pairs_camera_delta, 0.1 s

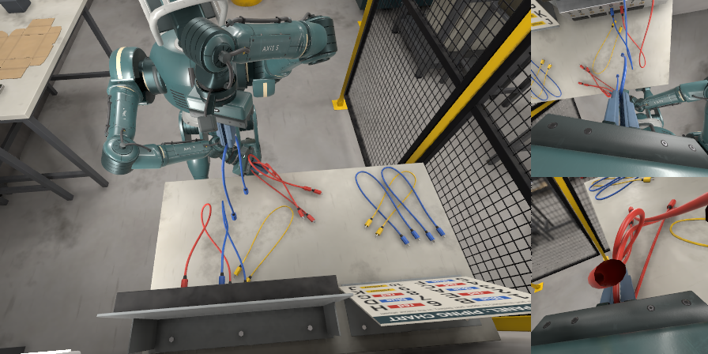R -2 -26 1004, 82 37 43, -14 86 -48, 5. L -80 -79 560, 2 54 84, -95 -24 18, 5. Base. Camera 887, -2 -49 -87

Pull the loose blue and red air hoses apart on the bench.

R: position x=+0 y=+0 z=+0 rotation rx=-0.1 ry=+0.0 rz=+0.0 grip=-5 | L: position x=+21 y=+9 z=+1 rotation rx=-1.1 ry=-0.5 rz=-0.8 grip=-5 | base forward=+0 left=+0 turn_left=+0.0
